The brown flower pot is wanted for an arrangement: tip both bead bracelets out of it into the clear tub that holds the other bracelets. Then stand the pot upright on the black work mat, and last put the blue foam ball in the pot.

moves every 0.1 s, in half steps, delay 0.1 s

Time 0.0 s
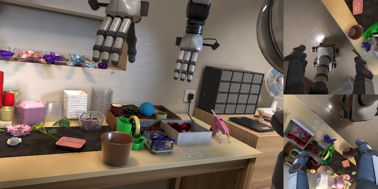C511 R544518466500600500465500406126t500425645i523574647m500574647r477574647e547404409 L488506396500600500534500594126t500576645i523426647m500426647r477426647e487430318

hold
R498502499498504499500
R496504498497510496500
R491506496494520493500
R488508492492530489500
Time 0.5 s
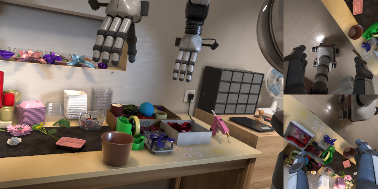C511 R544519465502600498458499409126t500425645i523574647m500574647r477574647e544406408 L488506396500600500534500594126t500576645i523426647m500426647r477426647e487430318

R483514490488542488500
R479518488485554484500
R476522486483562481500e450550512
R476524486480564482500
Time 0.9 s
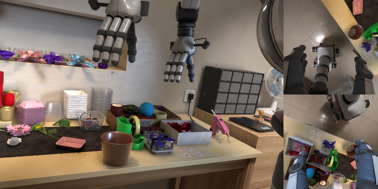C511 R540522463511598485428497430126t500425645i523574647m500574647r477574647e534416408 L488506396500600500534500594126t500576645i523426647m500426647r477426647e487430318

R476526484479564483500
R478528485477564487500
R478530485476564491500
R478532485474564494500
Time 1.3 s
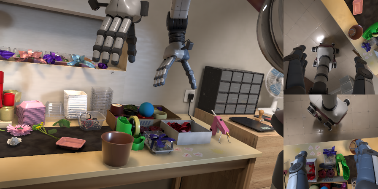C511 R535528459509593465404498471126t500425645i523574647m500574647r477574647e528425417 L488506396500600500534500594126t500576645i523426647m500426647r477426647e487430318

R478536485472566498500
R478538485473566501500e508522568
R481540484472564502500
R482542483473564505500
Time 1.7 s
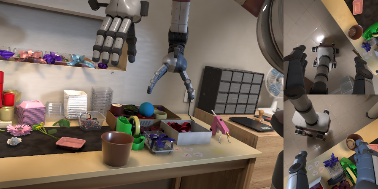C511 R530534456491586449401497512126t500425645i523574647m500574647r477574647e528430427 L488506396500600500534500594126t500576645i523426647m500426647r477426647e487430318

R482546483476564509500
R482550483479564512500
R482554483477566516500
R483558481478566518500
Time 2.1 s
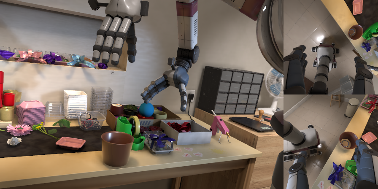C511 R525546452456572446421497561126t500425645i523574647m500574647r477574647e532437444 L488506396500600500534500594126t500576645i523426647m500426647r477426647e487430318

R481560480482564520500
R482560478483564521500
R480562477487564523500
R480566477491564524500
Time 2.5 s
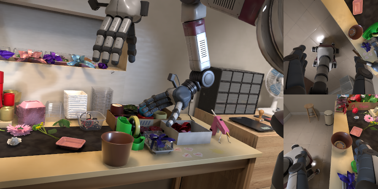C511 R520558448425557466458498591126t500425645i523574647m500574647r477574647e539449461 L488506396500600500534500594126t500576645i523426647m500426647r477426647e487430318

R480568477494564526500e531624561
R480568477495564524500e526642543
R483562481496558522500e520640523
R486552482497548521500
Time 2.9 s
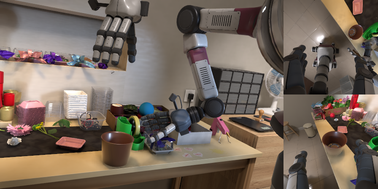C511 R515572444409542502502499600126t500425645i523574647m500574647r477574647e545476470 L488506396500600500534500594126t500576645i523426647m500426647r477426647e487430318

R492538485499534515500
R496524489500522509500
R496514494500512504500
R496506498
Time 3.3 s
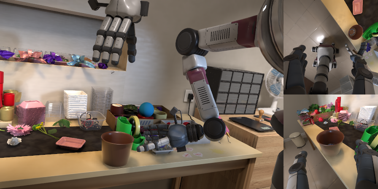C511 R514577442408535519520500598126t500425645i523574647m500574647r477574647e546489470 L488506396500600500534500594126t500576645i523426647m500426647r477426647e487430318

R496502500
R498500499499500502500
R498500499
R500500500500500500500
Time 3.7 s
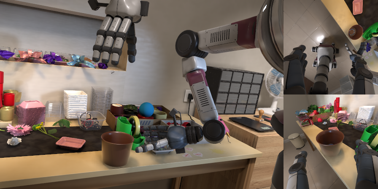C511 R513578442408534520521500598126t500425645i523574647m500574647r477574647e546491469 L488506396500600500534500594126t500576645i523426647m500426647r477426647e487430318

hold
R498500499
R491504500
R483508503
R470512508
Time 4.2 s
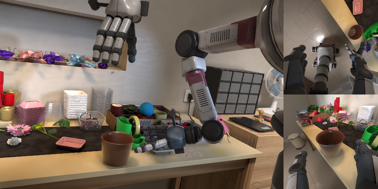C511 R512578443408534520521500598126t500425645i523574647m500574647r477574647e546491469 L488506396500600500534500594126t500576645i523426647m500426647r477426647e487430318

R458518509
R444524511
R437526512
R440524514
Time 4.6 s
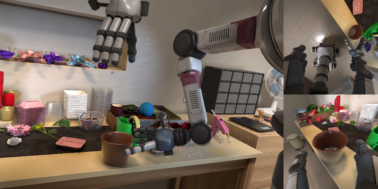C511 R501583445408534520521500598126t500425645i523574647m500574647r477574647e543492467 L488506396500600500534500594126t500576645i523426647m500426647r477426647e487430318

R448520511t500505500i500495500m500495500r500495500
R460516510
R471510506i500496500m500496500r500496500
R483506503t500503500i500496500m500496500r500496500
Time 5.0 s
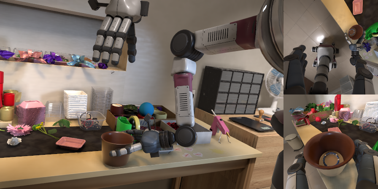C511 R492587447408534520521500598122t500429645i523569647m500569647r477569647e541493464 L488506396500600500534500594126t500576645i523426647m500426647r477426647e487430318

R490504502t500503500i500496500m500496500r500496500
Rt500503500i500496500m500496500r500496500
Rt500503500i500496500m500496500r500496500
Rt500503500i500496500m500496500r500496500
Rt500503499i500496499m500496499r500496499
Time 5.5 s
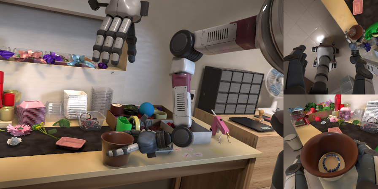C511 R491587447408534520521500598109t500435645i523561647m500561647r477561647e540493464 L488506396500600500534500594126t500576645i523426647m500426647r477426647e487430318

Rt500503499i500496499m500496499r500496499
Rt500503500i500496500m500496500r500496500
Rt500504500i500499500m500495500r500495500
Rt500504500m500494500r500494500
Rt500499500m500499500
Rt500499500r500499500
Rt500508502i500496501m500496501r500498501
Rt500515502i500493501m500493501r500495501
Rt500520502i500490501m500490501r500492501
Rt500518501r500491500
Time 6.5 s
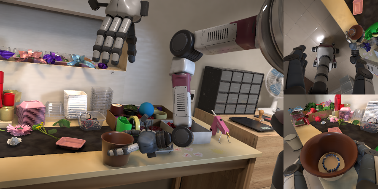C511 R491587447408534520521500598100t500439645i523558647m500556647r477554647e540493464 L488506396500600500534500594126t500576645i523426647m500426647r477426647e487430318

Ri500489501m500489501
Rr500490500
hold
R500494500
R499488502
R496474505
R495460506
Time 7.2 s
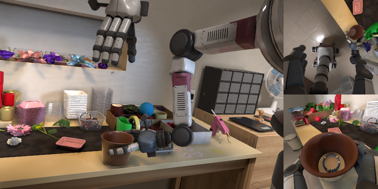C511 R490586448408534520521500598100t500439645i523558647m500556647r477554647e541491465 L488506396500600500534500594126t500576645i523426647m500426647r477426647e487430318

R488446512
R478438523500502500500
R467440537500506500500
R457448548500508500500
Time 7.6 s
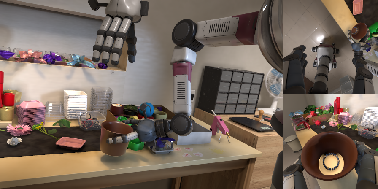C511 R487575451408534521522500598100t500439645i523558647m500556647r477554646e542479468 L488506396500600500534500594126t500576645i523426647m500426647r477426647e487430318

R447458561500510500500
R438466570499512502500
R433472577500514500500
R432476578500514500500
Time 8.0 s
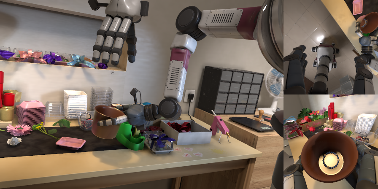C511 R476567465410534527529500596100t500439645i523558646m500556647r477554646e543471469 L488506396500600500534500594126t500576645i523426647m500426647r477426647e487430318

R431476576502512501500
R434476573502512501500
R442478566500512500500e484490486
R453482553500510500500e484494486
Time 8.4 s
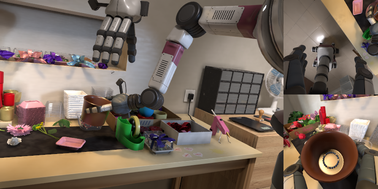C511 R462562481413534536538500593100t500439645i523558646m500556647r477554646e542469468 L488506396500600500534500594126t500576645i523426647m500426647r477426647e487430318

R465486537500508500500e489498490
R477490525e494500495
R489494515e498502499
R497496505500502500500
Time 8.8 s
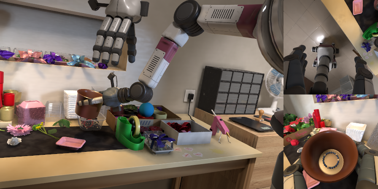C511 R455560489415534539542500591100t500439645i523558646m500556647r477554646e540469466 L488507396500600500534500594126t500576645i523426647m500426647r477426647e487431318

hold
R501500498
hold
hold
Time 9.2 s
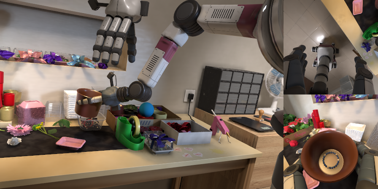C511 R455560489415534540543500590100t500439645i523558646m500556647r477554646e540469466 L488506396500600500534500594126t500576645i523426647m500426647r477426647e487430318

R497498505494502504500
R492500512486506507500
R483502521474510512500
R476502528465514517500
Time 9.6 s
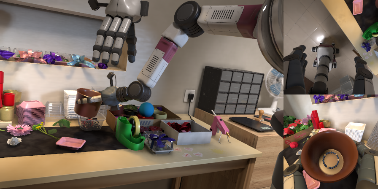C511 R453560491415534540545508589100t500439645i523558646m500556647r477554646e542471468 L488506396500600500534500594126t500576645i523426647m500426647r477426647e487430318

R471504537455518521500
R469502543449520524500
R468504545446522525500
R466504544446522525500
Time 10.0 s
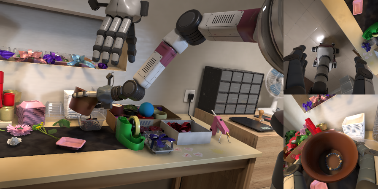C511 R447561499415534540552543574100t500439645i523558646m500556647r477554646e545479471 L488506396500600500534500594126t500576645i523426647m500426647r477426647e487430318

R469504543446522525500
R471502537446522525500
R477502531446522525500
R483504523448522526500
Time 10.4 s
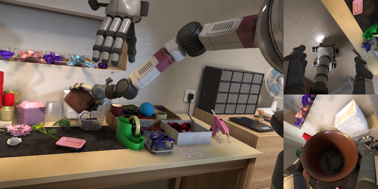C511 R440562507415535540550576542100t500439645i523558646m500556647r477554646e547489470 L488506396500600500534500594126t500576645i523426647m500426647r477426647e487430318

R489506515449520524500
R494504508449520524500
R495502506451520523500
R497504505454518522500
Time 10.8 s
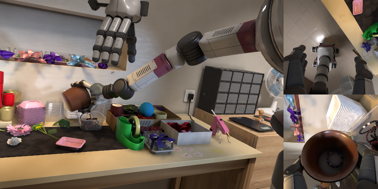C511 R438563510415535540541591508100t500439645i523558646m500556647r477554646e548494470 L488506396500600500534500594126t500576645i523426647m500426647r477426647e487430318

R500504504459516521500
R503502508463514518500
R505500509468512516500
R506500510472512513500e516520503
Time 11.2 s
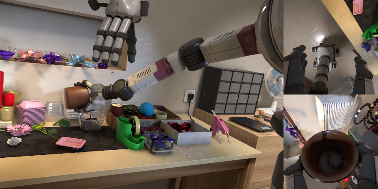C511 R438565512415534540524593472100t500439645i523558646m500556647r477554646e551500470 L488506396500600500534500594126t500576645i523426647m500426647r477426647e487430318

R506500510474510512500e519524502
R507498512474510512500e518526504
R508500511473510514500e519526502
R508500511473512514500e518524500
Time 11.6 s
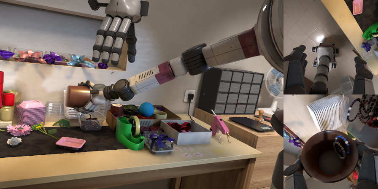C511 R439565514415534540513587453100t500439645i523558646m500556647r477554646e555505470 L488506396500600500534500594126t500576645i523426647m500426647r477426647e487430318

R510498511472512513500e519524502
R510498511472510513500e517524501
R508500511473510514500e514524498
R506500510477510511500e511520496
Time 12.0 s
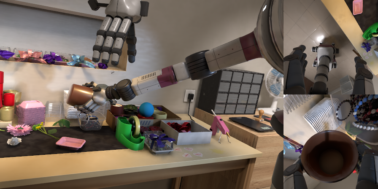C511 R441565517415534540500576435100t500439645i523558646m500556647r477554646e558510470 L488506396500600500534500594126t500576645i523426647m500426647r477426647e487430318

R505498504485506508500e508516497
R504496502491504505500
hold
R500498500499500502500
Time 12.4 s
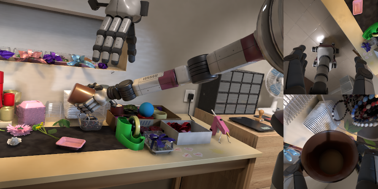C511 R442565518415534540494569428100t500439645i523558646m500556647r477554646e559511470 L488506396500600500534500594126t500576645i523426647m500426647r477426647e487430318

hold
hold
hold
R503496499505498498500
